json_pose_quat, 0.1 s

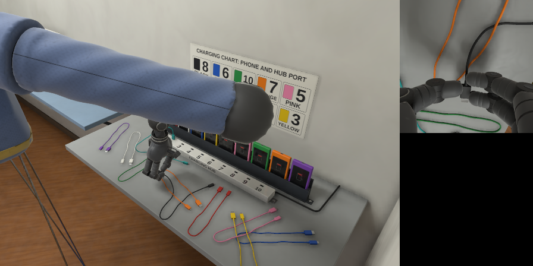R 539 -201 897, 3 13 -99, -97 -23 -6, 6, tips 0 -17 158, 15 8 161, -15 14 160. Base. Camera 39 -950 1661, 58 61 -54, 73 -69 1
{"arm": {"position": [0.539, -0.201, 0.897], "rotation": [0.060, -0.784, 0.617, 0.026], "gripper": 0.006, "thumb": [0.000, -0.017, 0.158], "index": [0.015, 0.008, 0.161], "middle": [-0.015, 0.014, 0.160]}, "base": [0.000, 0.000, 0.000]}

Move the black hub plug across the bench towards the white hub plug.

{"arm": {"position": [0.503, -0.196, 0.880], "rotation": [0.058, -0.858, 0.509, 0.030], "gripper": 0.000, "thumb": [0.000, -0.008, 0.153], "index": [0.015, 0.002, 0.156], "middle": [-0.015, 0.007, 0.157]}}
